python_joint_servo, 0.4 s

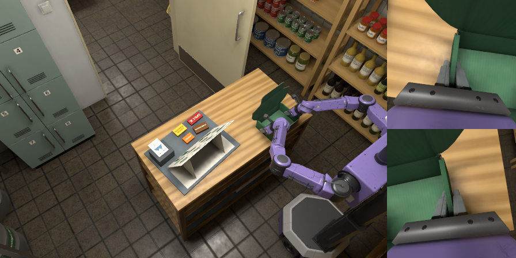R joints 76 27 89 82 29 79 39, 646 -102 896, 50 -2 -86, 2 -100 4, 15. L joints 89 30 72 86 40 70 50, 640 130 897, 50 4 -86, 2 -100 -4, 15. Torso joints 780. Base. Camera 43 1091 2583, 44 -30 -85, -58 -81 -2
right.servo_j([1.331, 0.478, 1.559, 1.432, 0.504, 1.380, 0.681])
right.gripper.move(0.015)
left.servo_j([1.551, 0.527, 1.263, 1.499, 0.706, 1.226, 0.872])
left.gripper.move(0.015)
torso.move(0.780)
base.move(0.000, 0.000, 0.000)

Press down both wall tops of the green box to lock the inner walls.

right.servo_j([1.300, 0.457, 1.552, 1.390, 0.493, 1.345, 0.701])
right.gripper.move(0.013)
left.servo_j([1.510, 0.507, 1.255, 1.459, 0.691, 1.189, 0.892])
left.gripper.move(0.013)
torso.move(0.779)
